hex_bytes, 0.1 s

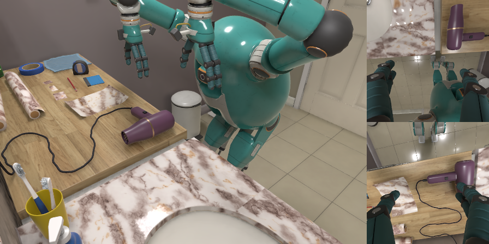R -169 370 889, 0 100 -2, 52 -2 -85, 115, tips 0 -67 146, 12 65 147, -12 65 147. L 40 301 683, 0 100 1, -54 -1 84, 126, tips 0 75 145, 12 -74 147, -12 -74 147. Camera 558, 0 56 83, 100 0 0

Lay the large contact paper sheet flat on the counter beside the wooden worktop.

7F174382278D7D88A235980081C7F58007C87F58007C87F58247AC8277BF7EF814000800800800800800800800800800
